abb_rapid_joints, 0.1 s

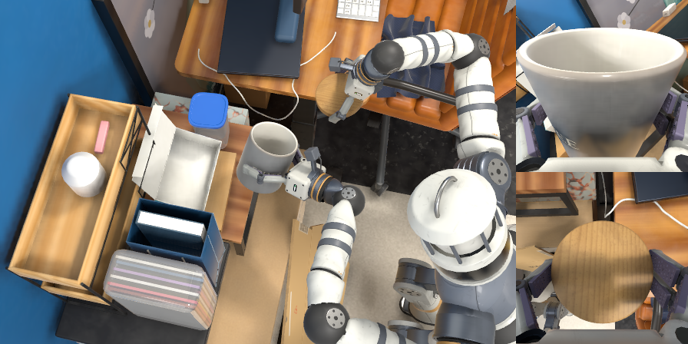R joints 154 80 96 116 96 102 39, 413 -371 829, 37 -1 -93, -4 -100 0, 113. L joints 143 -3 81 96 27 73 68, 556 -170 855, 91 -35 -22, -42 -76 -50, 110. Torso joints 239. Camera 397 367 2205, 11 -35 -93, -98 -22 -3
T_ROB_R: MoveAbsJ [154.0,80.2,96.2,116.2,96.4,101.7,38.5], vmax, fine, tool0;
T_ROB_R: g_MoveTo 112.9;
T_ROB_L: MoveAbsJ [143.0,-2.9,81.0,96.3,27.2,72.8,67.6], vmax, fine, tool0;
T_ROB_L: g_MoveTo 109.8;
Set_torso [239.3];

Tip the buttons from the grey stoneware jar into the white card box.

T_ROB_R: MoveAbsJ [154.0,80.2,96.2,116.2,96.4,101.8,38.6], vmax, fine, tool0;
T_ROB_R: g_MoveTo 90.0;
T_ROB_L: MoveAbsJ [146.2,0.6,78.9,92.9,29.3,69.1,59.5], vmax, fine, tool0;
T_ROB_L: g_MoveTo 90.0;
